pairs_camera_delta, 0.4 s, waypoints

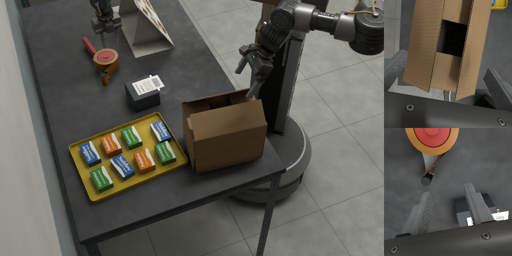R -335 -351 1878, 3 67 75, 89 -35 28, 45. L 174 -151 1518, -39 67 63, -24 -74 63, 110. Base. Camera 1397, -2 -64 -77

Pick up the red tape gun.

R: position x=-88 y=-40 z=+86 rotation rx=+2.4 ry=-2.9 rz=-1.7 grip=+10 | L: position x=+0 y=+0 z=+0 rotation rx=+0.4 ry=-0.5 rz=-0.8
